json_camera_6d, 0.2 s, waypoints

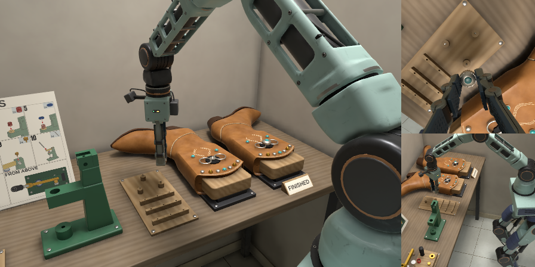R -111 62 897, -1 90 43, 1 -43 90, 26. Base. Camera 1345, 0 -91 -42
{"arm": {"position": [-0.111, 0.062, 0.897], "rotation": [-1.000, -0.012, 0.010, 0.014, -0.426, 0.905], "gripper": 0.026}, "base": [0.000, 0.000, 0.000]}

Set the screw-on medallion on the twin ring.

{"arm": {"position": [-0.066, 0.040, 0.899], "rotation": [-0.957, 0.120, -0.265, -0.291, -0.408, 0.865], "gripper": 0.000}, "base": [0.000, 0.000, 0.000]}
